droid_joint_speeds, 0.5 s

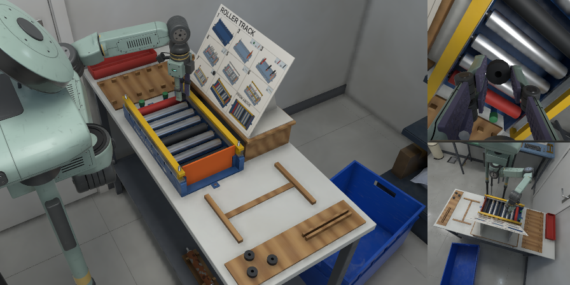R joints -86 110 78 101 67 97 -146, 631 246 162, 0 0 -100, -80 -59 0, 28. Torso joints 619. Base. Camera 86 -857 1076, 38 62 -68, 86 -52 1

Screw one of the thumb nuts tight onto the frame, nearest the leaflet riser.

[0.06, -0.01, 0.22, -0.65, 0.09, 0.02, -0.06, 0.86, 0.000, 0.000, 0.000, 0.000]
